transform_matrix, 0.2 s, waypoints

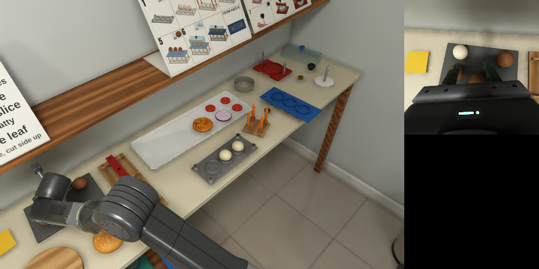R 658 556 90, 53 34 -78, 55 -84 0, 59. Base. Camera -69 207 935, 69 -19 -70, -32 -95 -5
matrix: 0.653 0.545 0.525 0.658 0.427 -0.838 0.338 0.556 0.625 0.004 -0.781 0.090; gripper: 0.059
base: 0.000 0.000 0.000

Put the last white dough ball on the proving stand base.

matrix: 0.663 0.512 0.547 0.664 0.396 -0.859 0.325 0.592 0.636 0.001 -0.772 0.080
